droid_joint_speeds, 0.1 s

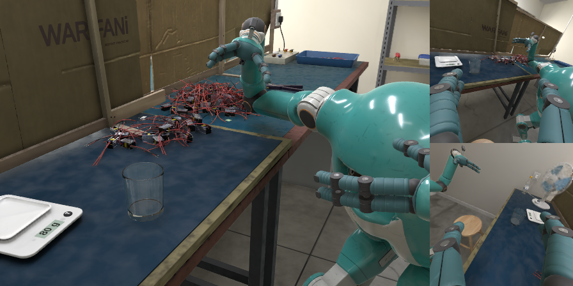R joints 12 76 90 132 129 -74 77, 331 -282 1082, 64 70 -31, 77 -57 29, 126, tips 0 -75 146, 12 74 147, -12 74 147. L joints 67 58 30 104 -50 89 -107, 450 231 1057, 4 -99 -10, -98 -6 16, 126, tips 0 75 145, 12 -74 147, -12 -74 147. Torso joints 264. Camera 850 547 1277, -44 -81 -38, -88 48 0

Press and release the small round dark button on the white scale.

[0.12, 0.09, -0.11, -0.12, -0.03, -0.09, 0.05, 0.00, 0.000, 0.000, 0.000, 0.000, 0.000, 0.000, 0.000, 0.000, 0.000, 0.02, 0.04, -0.05, -0.07, 0.04, -0.04, -0.07, 0.00, 0.000, 0.000, 0.000, 0.000, 0.000, 0.000, 0.000, 0.000, 0.000, 0.082]
